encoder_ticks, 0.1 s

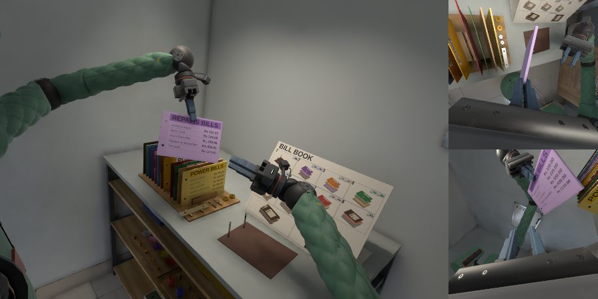R joints 61 34 -63 101 -12 57 -29, 687 57 282, -45 85 27, 41 47 -79, 25. L joints 94 61 -72 105 -61 90 28, 714 295 349, -5 -48 -88, -35 -81 46, 4. Torso joints 569. Base. Camera 139 -436 605, 67 65 -36, 72 -68 10
2745,2438,1335,3198,1914,2702,1713,25,3113,2746,1226,3248,1352,3076,2363,4,569,0,0,2048

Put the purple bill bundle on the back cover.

2745,2438,1335,3199,1914,2702,1713,25,3087,2738,1247,3244,1441,3075,2324,0,569,0,0,2048
